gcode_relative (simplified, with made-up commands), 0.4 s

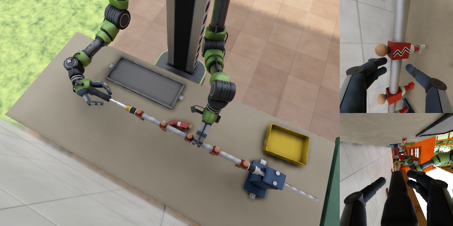R 652 -76 129, 0 100 0, -100 0 0, 46, tips 0 -32 146, 12 31 147, -12 31 147. L 645 391 131, 88 0 -47, -47 0 -88, 40, tips 0 29 146, 12 -28 147, -12 -28 147. Base. Camera 838 361 889, -31 -16 -94, -45 89 -1

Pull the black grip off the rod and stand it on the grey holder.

T1 G91 G1 X0.0 Y0.0 Z0.0 A0.0 B0.0 C0.0 S34.7
T1 M100 (thumb) 0.0 5.3 0.0
T1 M100 (index) 0.0 -5.7 -0.3
T1 M100 (middle) 0.0 -5.7 -0.3
T2 G91 G1 X0.0 Y0.0 Z0.0 A0.0 B0.0 C0.0 S26.9
T2 M100 (thumb) 0.0 -7.2 -2.0
T2 M100 (index) 0.0 5.0 -1.3
T2 M100 (middle) 0.0 5.0 -1.3
